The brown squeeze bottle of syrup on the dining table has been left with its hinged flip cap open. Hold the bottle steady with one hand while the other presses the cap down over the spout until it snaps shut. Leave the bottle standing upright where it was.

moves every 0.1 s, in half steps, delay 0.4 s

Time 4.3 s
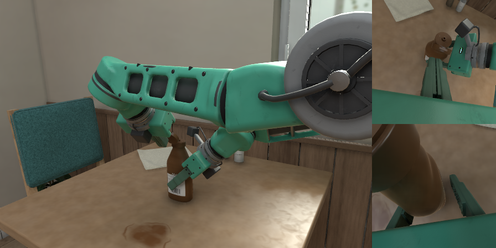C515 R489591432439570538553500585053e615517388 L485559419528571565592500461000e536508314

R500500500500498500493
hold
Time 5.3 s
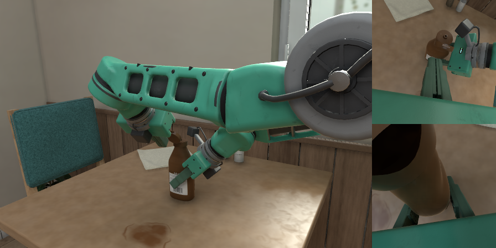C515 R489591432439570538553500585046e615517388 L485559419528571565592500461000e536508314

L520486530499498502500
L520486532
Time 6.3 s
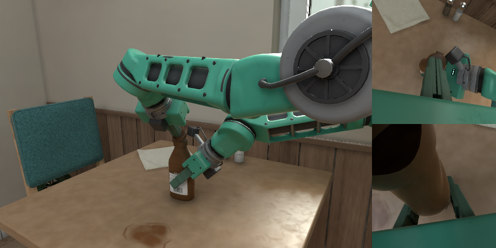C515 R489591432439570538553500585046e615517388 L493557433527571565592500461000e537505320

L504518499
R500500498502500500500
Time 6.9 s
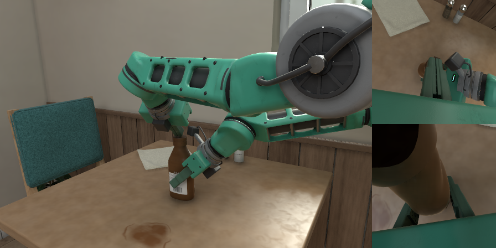C515 R489591432439570537553501585046e616517388 L494558435527570566592501461000e537505321

R501500498500500500500
hold
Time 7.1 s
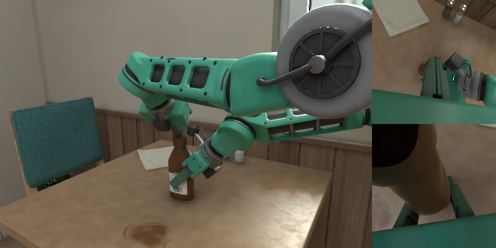C515 R489591432439570537553501585046e615517388 L494558435527570566592501461000e537505321

hold
hold
R501500498500500500500
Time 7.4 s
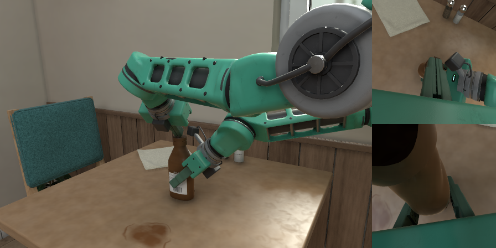C515 R489591432439570537553502585046e616517388 L494558435527570566592501461000e537505321

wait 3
R501500498500500500540 L504492489
R501500498500500500540 L500464482
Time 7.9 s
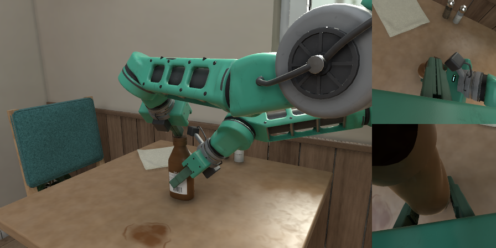C515 R489591432439570537553502585046e616517388 L494558435527570566592501461000e537505321

R500500500500500500540 L490434476
R500500500500500500540 L480426470500500500540
R498500500500500500540 L478434460500500500540
R503498497500500500540 L474438453500500500540
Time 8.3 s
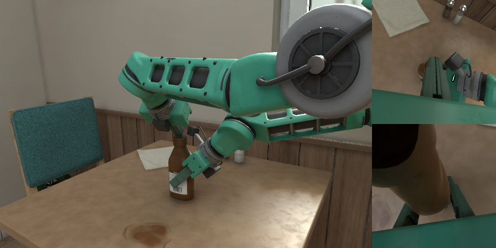C515 R489591432439570537553502585046e616517388 L494557434527571565592500461000e538505320

R520478489504500499534 L473444449500500498540
R540456476 L471448445500500498540
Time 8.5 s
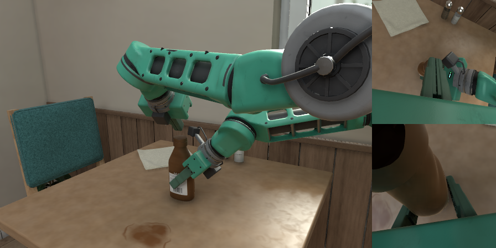C515 R489591432439570537553502585061e616517388 L492548431527571565592501461000e538505318

R558436466 L470452441500500500540
R566428460 L470456441500502500540
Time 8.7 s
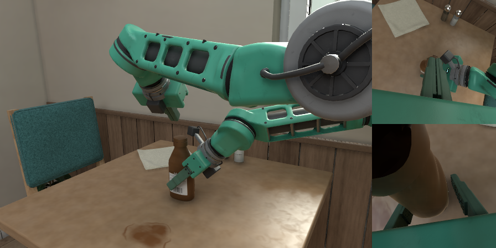C515 R489591432439570537553502585074e616517388 L491543427527571565592501462000e538505316

R566422460 L471462447500502500540
R563426462 L475470455498500500540
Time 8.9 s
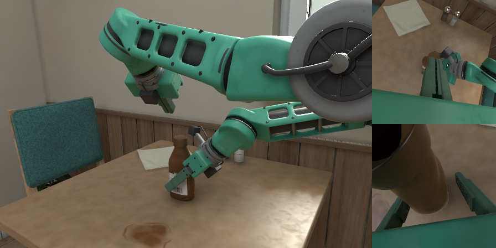C515 R491588431439569538553501585092e621517387 L488537422527571565592500462007e537504314

R552440469 L482476467498500500540
R538458479 L489486478500500500540
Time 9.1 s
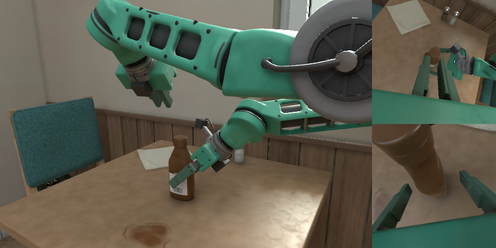C515 R498581427439569538553500585104e630517385 L484532416526571566593501462025e537504312

R518476490 L493494489500500498540
L497498495500500500539
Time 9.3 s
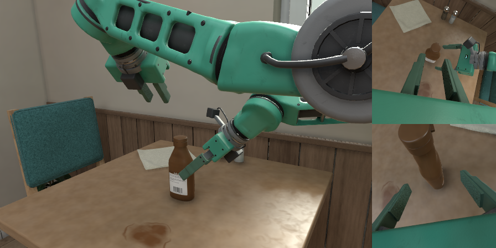C515 R505573423439569538553500585104e638515384 L482528411527571565592501461043e536503310

hold
hold
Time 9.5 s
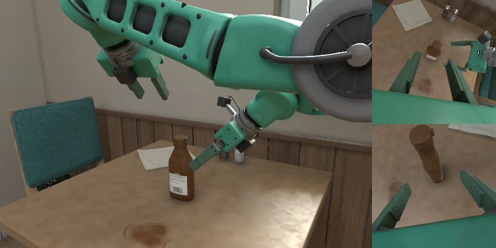C515 R511566419439569538553500585104e643514383 L480526407527571565592501462065e536503310

R502502500
hold
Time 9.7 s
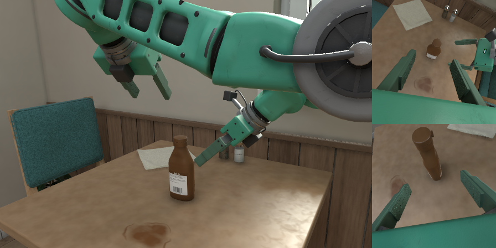C515 R511565419439569538553500585104e644514383 L479526407527571565592500462079e535502309

hold
hold
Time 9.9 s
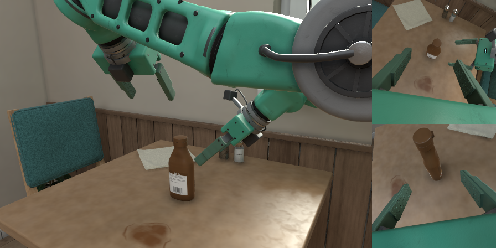C515 R511565419439569538553500585104e644514383 L479526406527571565592501462097e536503309

hold
hold
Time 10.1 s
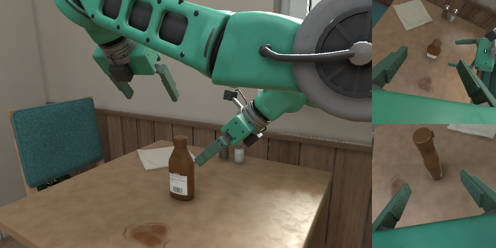C515 R511565419439569538553500585104e644514383 L479526406527571565592501462104e536503309

hold
hold
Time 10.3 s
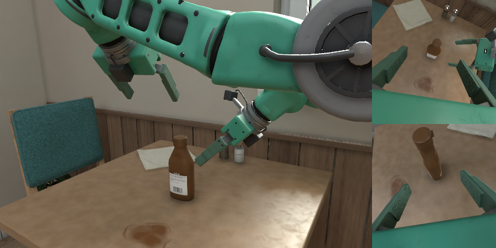C515 R511565419439569538553500585104e644514383 L479526406527571565592501462104e536503309

hold
hold
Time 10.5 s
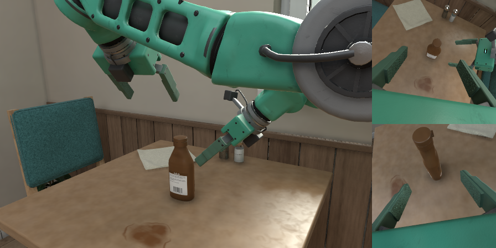C515 R511565419439569538553500585104e644514383 L479526406527571565592501462104e536503309

hold
hold
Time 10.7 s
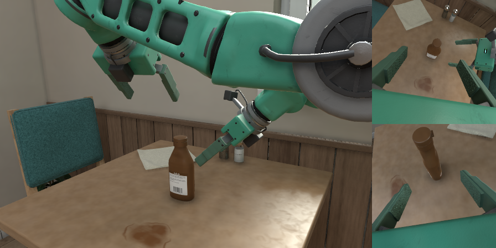C515 R511565419439569538553500585104e644514383 L479526406527571565592501462104e536503309

hold
hold
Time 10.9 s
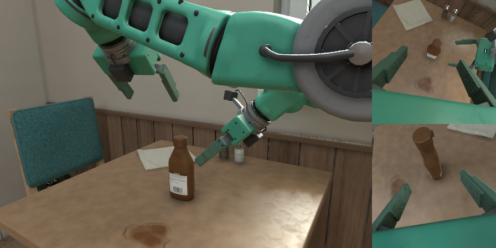C515 R511565419439569538553500585104e644514383 L479526406527571565592501462104e536503309

done
